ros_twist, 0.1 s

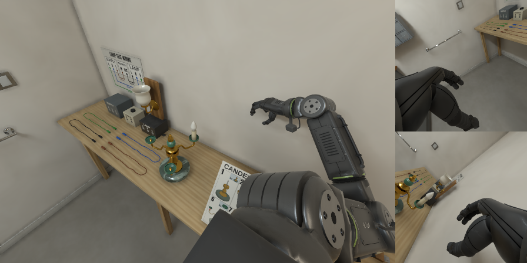R 233 -627 1206, 37 -21 -91, 92 -10 39, 43, tips 12 11 104, 20 67 105, 6 67 105, -8 34 55, -18 33 50. L 402 301 1098, 0 -27 -96, -100 -1 0, 65, tips 13 -1 104, 20 -78 106, 5 -78 105, -8 -34 55, -18 -33 50. Base. Head -53 41. Camera 102 -67 1595, 46 -60 -66, -79 -61 0

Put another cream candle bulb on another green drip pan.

right_twist: {linear: {x: -0.032, y: -0.005, z: -0.017}, angular: {x: 0.00, y: 0.00, z: -0.09}}
right_gripper: {position: 0.044}
right_thumb: {thumb_x: 0.000, thumb_y: 0.000, thumb_z: 0.000}
right_index: {index_x: 0.000, index_y: 0.000, index_z: 0.000}
right_middle: {middle_x: 0.000, middle_y: 0.000, middle_z: 0.000}
right_ring: {ring_x: 0.000, ring_y: 0.000, ring_z: 0.000}
right_little: {little_x: 0.000, little_y: 0.000, little_z: 0.000}
left_twist: {linear: {x: 0.000, y: 0.000, z: 0.000}, angular: {x: 0.00, y: 0.00, z: 0.00}}
left_gripper: {position: 0.065}
left_thumb: {thumb_x: 0.000, thumb_y: 0.000, thumb_z: 0.000}
left_index: {index_x: 0.000, index_y: 0.000, index_z: 0.000}
left_middle: {middle_x: 0.000, middle_y: 0.000, middle_z: 0.000}
left_ring: {ring_x: 0.000, ring_y: 0.000, ring_z: 0.000}
left_little: {little_x: 0.000, little_y: 0.000, little_z: 0.000}
cmd_vel: {linear: {x: 0.000, y: 0.000}, angular: {z: 0.00}}
head: {pan: 0.00, tilt: 0.00}
